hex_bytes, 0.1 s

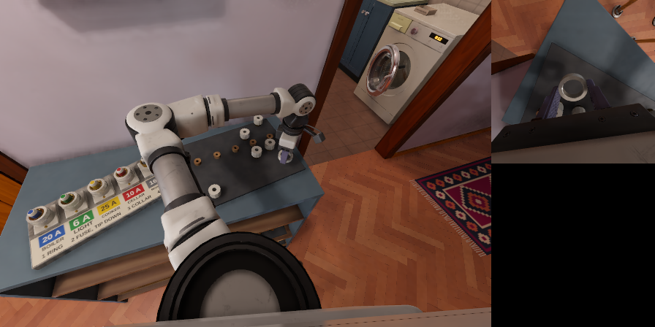R 142 538 440, 0 100 0, -39 0 -92, 50. Base. Camera 1421, 0 80 60, 100 0 0

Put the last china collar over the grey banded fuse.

72686677F8008008009DE800800800
